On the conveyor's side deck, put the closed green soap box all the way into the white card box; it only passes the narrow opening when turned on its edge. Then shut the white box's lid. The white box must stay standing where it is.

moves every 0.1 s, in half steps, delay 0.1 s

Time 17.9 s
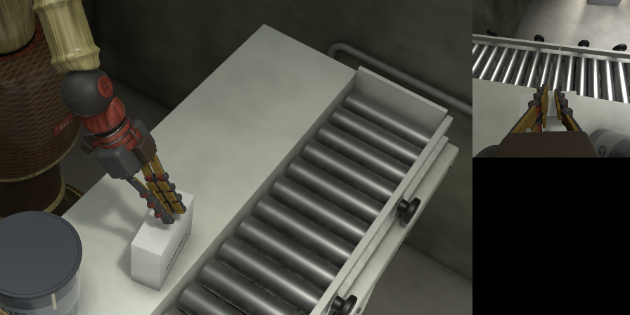C550 R500782459552583480463500407014e422656540

R479398510500500500540
R481404509500500500540
R482418507500500500540
R487440506500500500540
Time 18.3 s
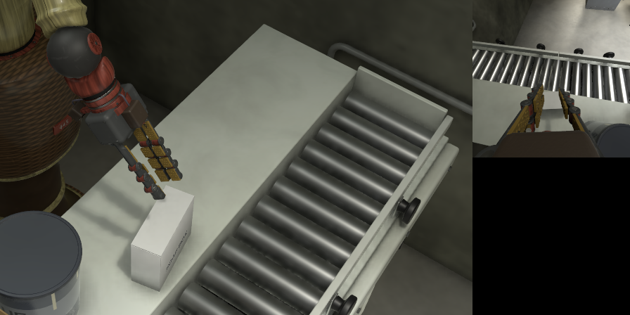C550 R496763460552583479463500407039e416647550

R491456502500500500540
R494476502501500502540
R498490501500500500540
R500496503500498500540
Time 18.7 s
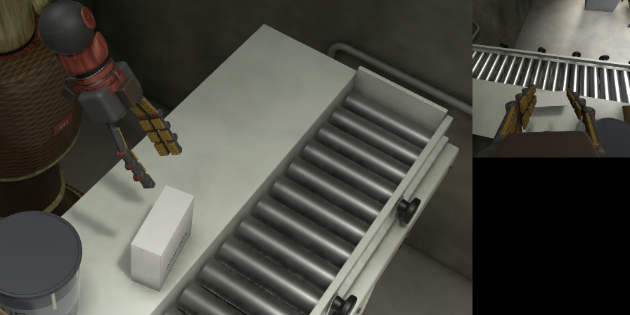C550 R494754461552583479463500407074e413645554

R498496501500498500540
R498496501500500500540
hold
hold
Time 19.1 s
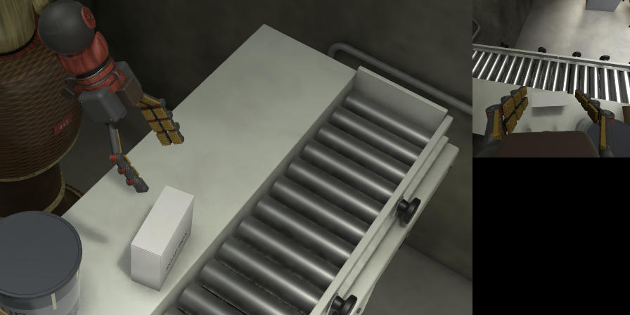C550 R494753461552583480464500407110e413645554

R497496503
hold
hold
hold
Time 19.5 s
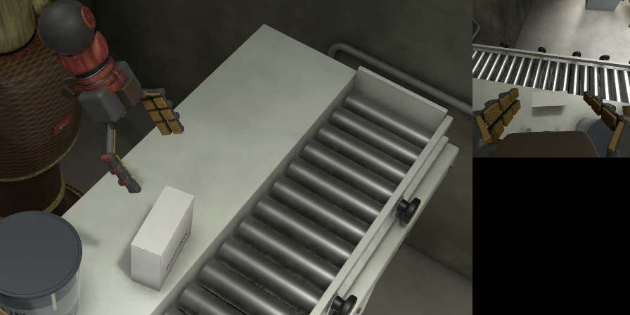C550 R494753461552583480463500407132e413645554

hold
hold
hold
hold
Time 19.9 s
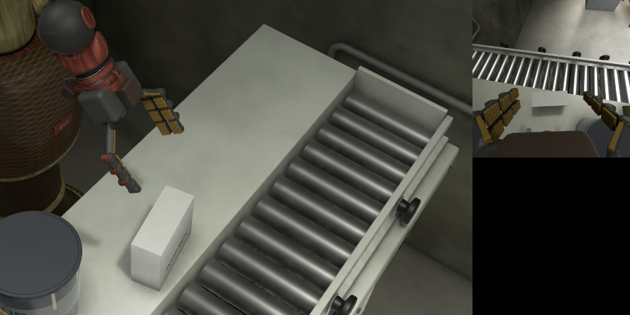C550 R494753461552583480463500407132e413645554

hold
hold
hold
hold
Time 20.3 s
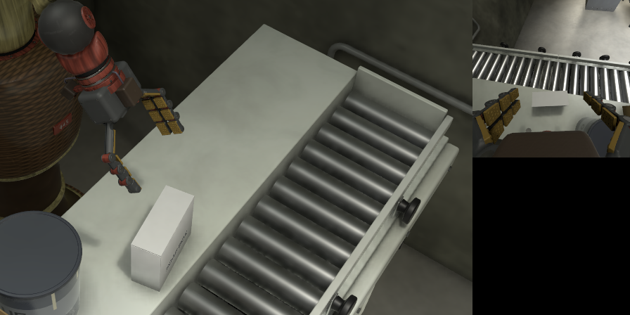C550 R494753461552583480463500407132e413645554

done
